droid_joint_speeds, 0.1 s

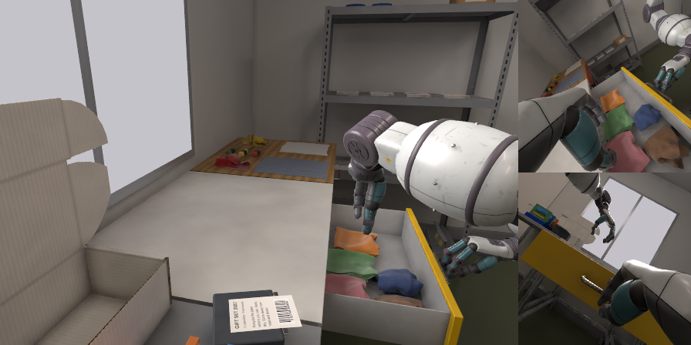R joints 19 40 -73 115 -73 -65 100, 405 -34 702, 65 10 -75, 74 10 66, 0, tips 20 51 152, 30 66 155, 6 64 153. L joints 72 44 -57 95 92 -72 -50, 681 137 921, 0 0 -100, -2 100 0, 60, tips 22 -18 153, 30 -99 154, 6 -98 154. Torso joints 506. Base. Camera 769 898 1273, 22 -92 -31, -97 -23 1

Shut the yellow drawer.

[0.05, -0.03, 0.05, -0.04, 0.07, 0.06, -0.02, 1.00, 0.000, 0.000, 0.000, 0.000, 0.000, 0.000, 0.000, 0.000, 0.000, 0.00, 0.00, 0.00, 0.00, 0.00, 0.00, 0.00, 0.50, 0.000, 0.000, 0.000, 0.000, 0.000, 0.000, 0.000, 0.000, 0.000, 0.000, 0.000, 0.000, 0.00]
